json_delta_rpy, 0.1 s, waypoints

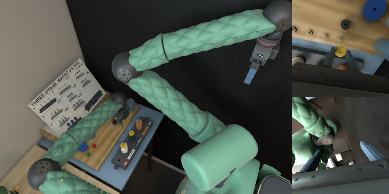R 102 -365 1522, 0 0 -100, 0 -100 0, 110. L 643 -217 965, 0 0 -100, 6 -100 0, 31. Base. Camera 133 316 2059, 34 -54 -77, -86 -51 -2

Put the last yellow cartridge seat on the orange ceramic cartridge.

{"right": {"position": {"x": -0.1, "y": 0.2, "z": 0.3}, "rotation": {"roll": -0.1, "pitch": -0.1, "yaw": 0.0}}, "left": {"position": {"x": -36.5, "y": -14.7, "z": 41.0}, "rotation": {"roll": 0.2, "pitch": 0.1, "yaw": 0.0}, "grip": 0.26}, "base": {"forward": 0.0, "left": 0.2, "turn_left": 0.0}}
